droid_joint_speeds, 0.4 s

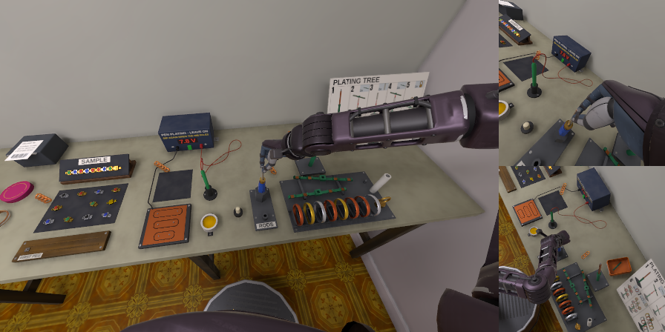R joints 114 34 -123 121 67 -34 77, 442 8 171, -17 22 -96, 87 49 -4, 0, tips 14 32 105, 13 47 105, 6 38 53, -9 36 47, -19 35 43. Torso joints 666. Base. Head 7 51. Camera 126 8 561, 63 8 -78, 13 -99 0

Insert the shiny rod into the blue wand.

[-0.02, 0.02, 0.01, 0.04, -0.12, -0.01, 0.08, 1.00, 0.000, 0.000, 0.000, 0.000, 0.000, 0.000, 0.000, 0.000, 0.000, 0.000, 0.000, 0.000, 0.000, 0.000, 0.000, 0.000, 0.000, 0.000, 0.000, 0.00, 0.00]
